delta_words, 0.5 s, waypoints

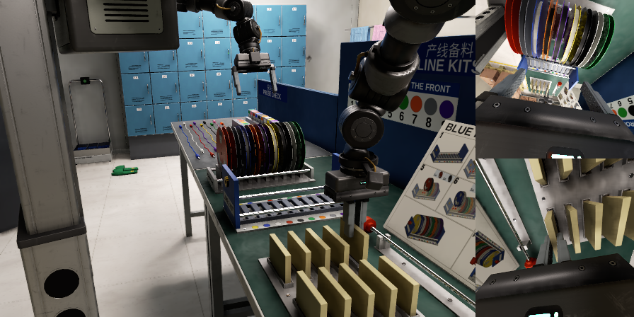R 219 344 660, 0 100 0, -97 0 -25, 10. L 58 121 1206, 12 87 -48, 97 0 25, 110. Base. Camera 413, -1 28 96, 100 3 0

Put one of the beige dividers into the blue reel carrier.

R right 12 up 53 away 86 tipaway 0 close 10 L right 0 B500500500
